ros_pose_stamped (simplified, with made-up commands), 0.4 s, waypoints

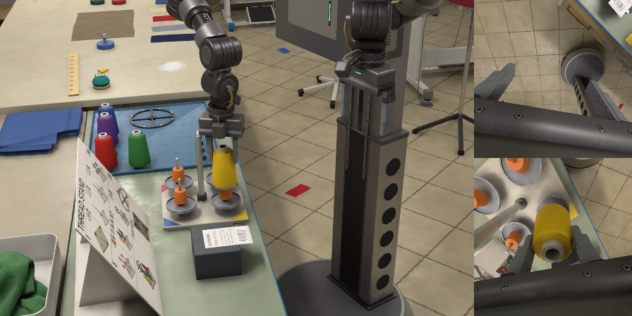R 470 67 177, 0 0 -100, -73 69 0, 55. L 367 478 412, 0 0 -100, 0 -100 0, 110. Base. Camera 1231 1393 984, -46 -76 -47, -85 53 -3
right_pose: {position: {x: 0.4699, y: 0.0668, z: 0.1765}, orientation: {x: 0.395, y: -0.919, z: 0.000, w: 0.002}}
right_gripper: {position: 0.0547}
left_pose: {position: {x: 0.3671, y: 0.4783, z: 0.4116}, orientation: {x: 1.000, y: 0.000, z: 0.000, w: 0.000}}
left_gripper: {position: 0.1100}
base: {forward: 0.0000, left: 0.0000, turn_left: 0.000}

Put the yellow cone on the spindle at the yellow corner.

right_pose: {position: {x: 0.4697, y: 0.0675, z: 0.1363}, orientation: {x: 0.395, y: -0.919, z: 0.000, w: 0.000}}
right_gripper: {position: 0.0449}
left_pose: {position: {x: 0.3668, y: 0.4781, z: 0.4117}, orientation: {x: 1.000, y: 0.000, z: 0.000, w: 0.000}}
